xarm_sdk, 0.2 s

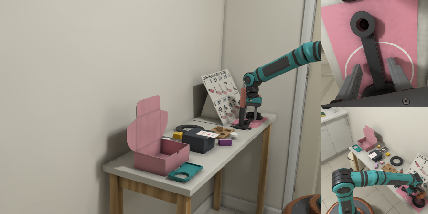R 639 -20 29, -1 0 -100, 89 45 0, 46. Camera -632 1549 558, 79 -57 -24, -58 -81 2
arm.set_servo_cartesian([639.2, -19.6, 29.2, -179.7, -0.1, 116.8])
arm.set_gripper_position(357)

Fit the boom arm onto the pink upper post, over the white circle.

arm.set_servo_cartesian([639.1, -20.1, 15.9, -179.7, -0.1, 116.8])
